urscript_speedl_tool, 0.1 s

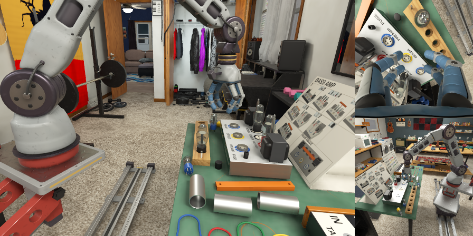R 169 212 714, 3 100 2, -69 1 72, 43, tips 18 -29 146, 18 30 146, -18 30 146, -18 -30 147. Camera 391, 0 34 94, 100 -1 0

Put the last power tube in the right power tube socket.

speedl(in_tool([0.089, 0.050, 0.023, -0.01, 0.01, -0.68]), a=5)
rq_move(167)
set_thumb([0.000, 0.000, 0.000])
set_index([0.000, 0.000, 0.000])
set_middle([0.000, 0.000, 0.000])
set_ring([0.000, 0.000, 0.000])
